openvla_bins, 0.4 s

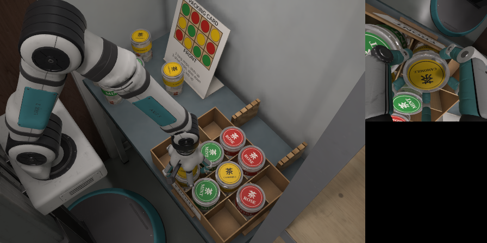R 13 149 1087, 3 52 86, -18 -84 51, 87, tips 0 -51 146, 49 -16 147, 31 41 147, -30 42 146, -49 -16 146. Base. Camera 1155, -2 -52 -85

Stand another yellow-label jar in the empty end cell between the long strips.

125 95 119 128 128 128 160 128 123 128 132 127 128 131 131 128 126 131 128 125 127 128 128 128 128
